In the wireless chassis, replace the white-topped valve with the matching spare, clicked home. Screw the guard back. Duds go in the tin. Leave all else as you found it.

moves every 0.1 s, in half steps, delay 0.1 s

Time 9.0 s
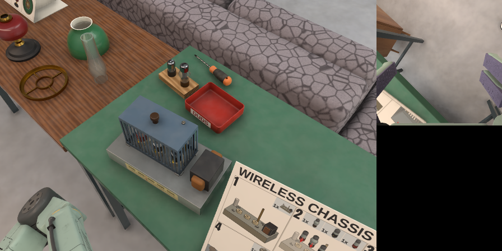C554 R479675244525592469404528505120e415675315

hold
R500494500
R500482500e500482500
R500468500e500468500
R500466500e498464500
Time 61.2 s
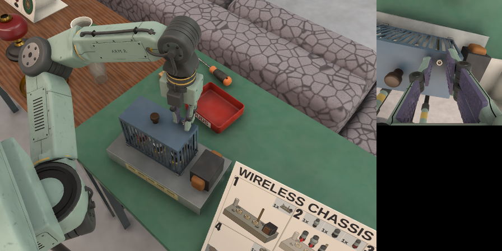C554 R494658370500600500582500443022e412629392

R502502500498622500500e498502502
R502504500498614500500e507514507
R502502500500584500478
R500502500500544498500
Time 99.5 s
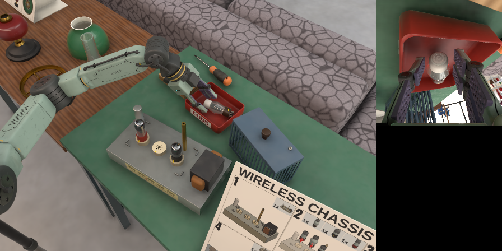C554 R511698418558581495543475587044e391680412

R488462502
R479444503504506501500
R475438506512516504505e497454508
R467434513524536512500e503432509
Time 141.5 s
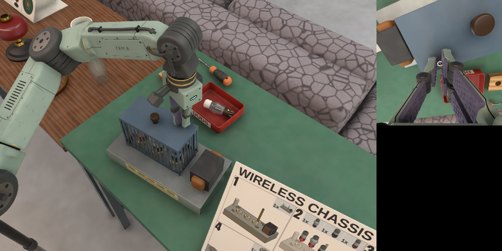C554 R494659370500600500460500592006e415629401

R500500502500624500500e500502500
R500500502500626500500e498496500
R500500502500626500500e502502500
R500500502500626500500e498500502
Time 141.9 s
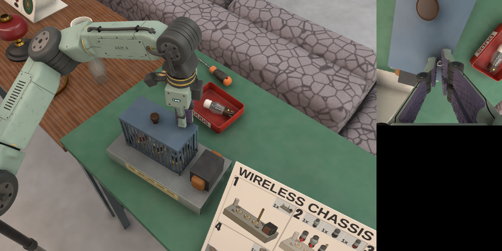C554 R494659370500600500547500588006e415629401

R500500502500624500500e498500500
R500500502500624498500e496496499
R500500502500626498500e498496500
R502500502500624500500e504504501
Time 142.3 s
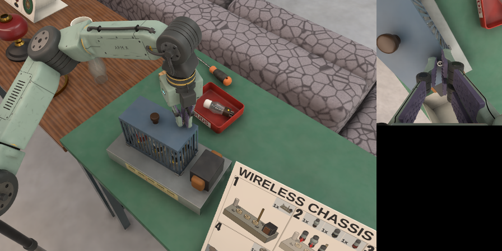C554 R494659370500600500598500518006e415629401

R502500502500624500500e500498500
R502500502500626498500e502502500
R502500502500626498500e496494499
R502500500500624500500e502504500
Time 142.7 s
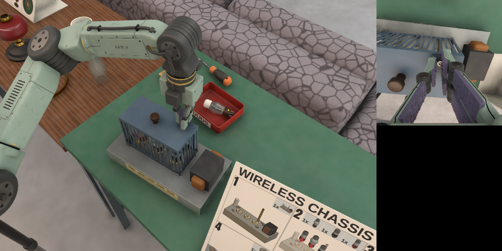C554 R494659370500600500576500435006e415629401

R502500500500622500500e502502500
R502500500500618500500e500502500
R500500500500604498500
R500500500500566500500e504510503
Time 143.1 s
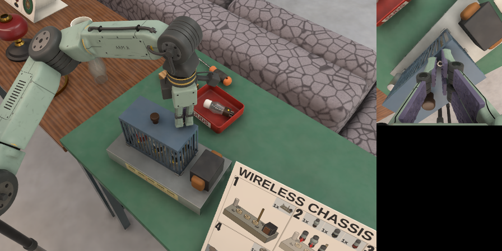C554 R494659370500600500501500400006e416630401

hold
hold
hold
R500498500500500500516
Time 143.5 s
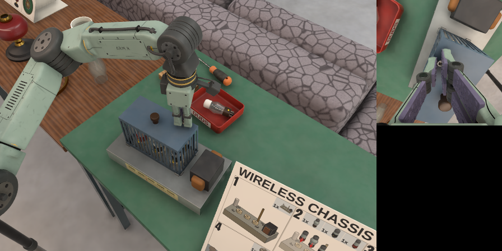C554 R494659370500600500481500402006e416631401

hold
hold
hold
R500502500
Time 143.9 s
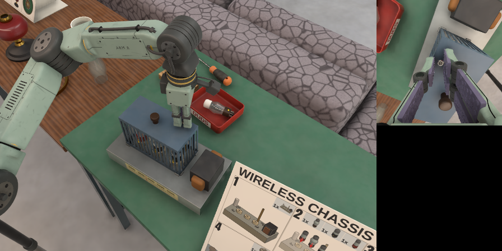C554 R494658370500600500481500402022e416630401

hold
R500500500500492500500
R500498500500458500500
R500498500500418500500e489476494
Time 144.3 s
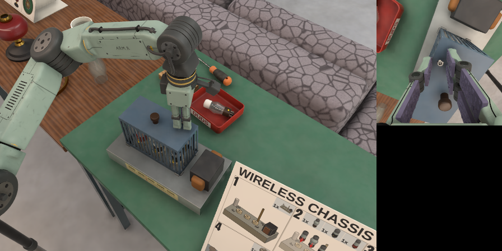C554 R494658370500600500486500401022e416630401

R498498500500390500500
R498496500500378500500e481462491
R498498500500376500500e480458489
R500500500500374500500
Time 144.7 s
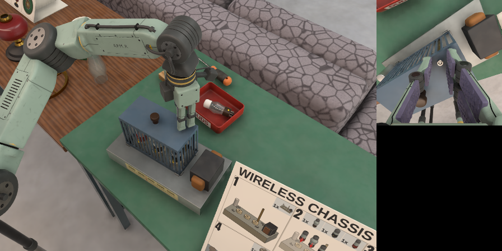C554 R494658370500600500559500420022e412622399

R500500500500374500500e491484494
R500500498500374500500e496494497
R500500498500374498500e500502500
R500500498500374500500
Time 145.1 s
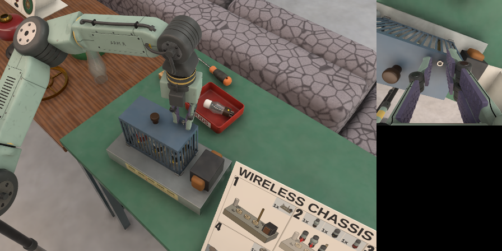C554 R494658370500600500600500496022e411620398

R500500500500374500500e500498500
R500498500500374500500e502504502
R500500498500374500500
R502500498500376500500e502506500
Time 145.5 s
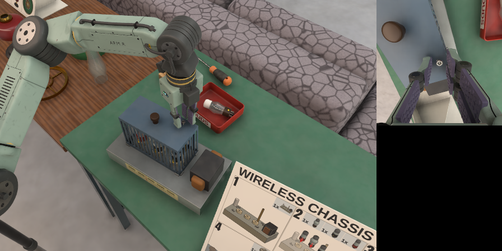C554 R494658370500600500565500576022e411620398

R500498500500376500500
R500502500500376500500e502506502
R502500502500374500500
R502500500500374500500e502506502
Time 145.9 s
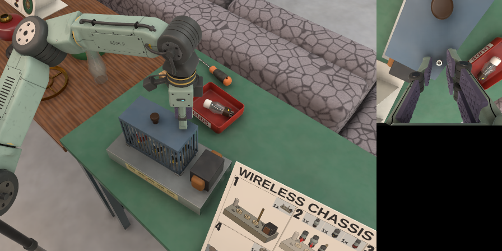C554 R494658370500600500481500598022e411620398

R502498500500374500500
R500502500500374500500e500504502
R500500502500374498500e500502502
R500500502500376500500e499504504
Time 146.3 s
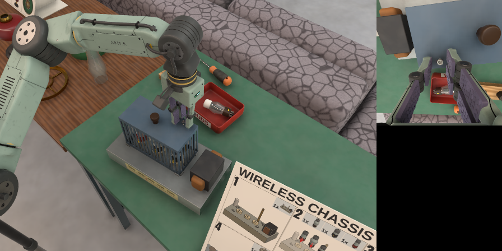C554 R494658370500600500412500547022e411620398

R502500502500372500500e502504502
R500502500500376500500
R500504500500382500500
R498502500500398500478
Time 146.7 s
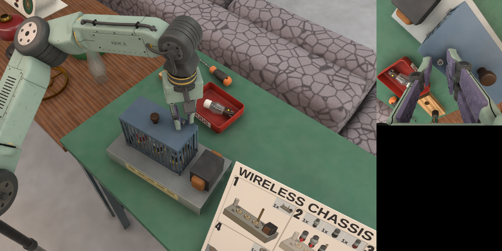C554 R494658370500600500408500460022e411618397

R500500500500436500500
hold
R500500500
hold
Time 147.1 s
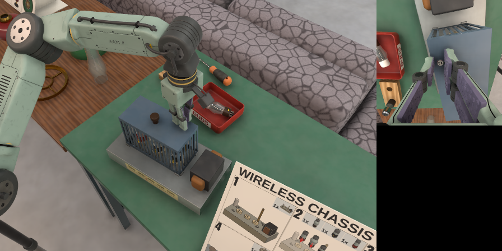C554 R494658370499600500430500428009e410616396

R500500502500500498500
hold
R500500500500500500500
R500500500500508500500
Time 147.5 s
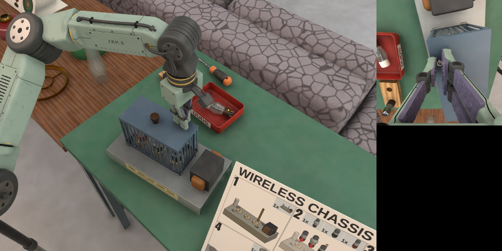C554 R494658370500600500430500428007e410616397

R500500500500542500500
R500500500500582500500
R500500500500610500500e516536513
R500500500500620500500
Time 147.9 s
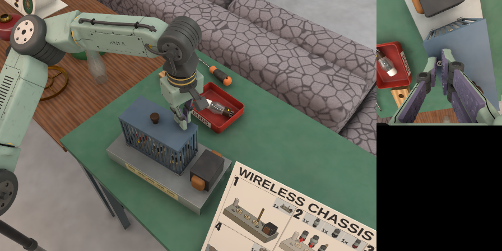C554 R494658370500600500408500461007e412622399

R500500500500624500500e516536511
R500500500500626500500
R500500500500626500500e515532509
R500500500500624500500e504508503
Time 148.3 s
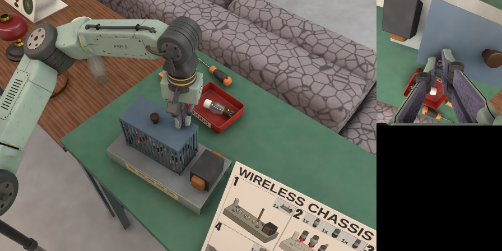C554 R494659370500600500411500546007e415629401

R500500500500626500500e502502500
R500500500500624500500e496494499
R500500502500626500500e500500500
R500500502500626500500e498498500
